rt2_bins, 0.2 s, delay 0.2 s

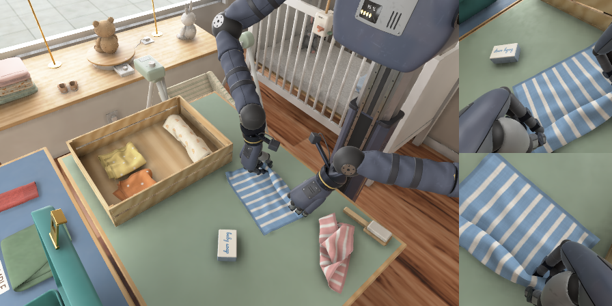R 319 -95 824, -66 19 -73, 73 -7 -68, 0, tips 15 37 123, 16 54 125, 6 43 69, -10 41 61, -22 40 55. L 356 64 848, -28 -19 -94, -95 21 24, 0, tips 14 -39 125, 17 -50 125, 6 -43 73, -9 -40 65, -21 -39 59. Base. Camera 872 328 1604, -46 -51 -72, -76 65 3

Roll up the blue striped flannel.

0 127 128 130 128 128 128 226 128 122 129 128 135 129 128 128 129 128 128 129 127 127 130 128 128 128 128 128 128 255 128 128 128 128 128 128 128 128 128 128 128 128 128 128 128 128 128 128
